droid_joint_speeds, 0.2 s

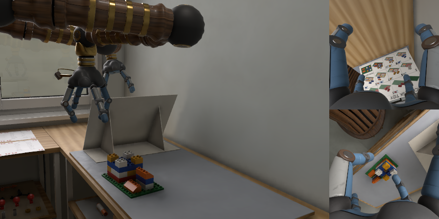R joints 21 85 -97 135 81 -89 111, 384 34 240, 1 0 -100, 100 6 1, 78, tips 0 -49 179, 144 0 159, 0 49 179, -144 0 159. L joints -5 80 84 78 -69 -104 132, 725 556 253, 10 -23 -97, 92 38 0, 195, tips 0 110 179, 110 0 179, 0 -110 179, -110 0 179. Torso joints 364. Base. Camera 33 -1056 469, 52 84 -18, 85 -52 2

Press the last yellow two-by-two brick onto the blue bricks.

[-0.05, 0.02, 0.07, 0.04, 0.06, -0.04, 0.08, 0.59, 0.000, 0.000, 0.000, 0.000, 0.000, 0.000, 0.000, 0.000, 0.000, 0.000, 0.000, 0.000, 0.00, 0.00, 0.00, 0.00, 0.00, 0.00, 0.00, 0.00, 0.000, 0.000, 0.000, 0.000, 0.000, 0.000, 0.000, 0.000, 0.000, 0.000, 0.000, 0.000, 0.000, 0.000, 0.000, 0.00]
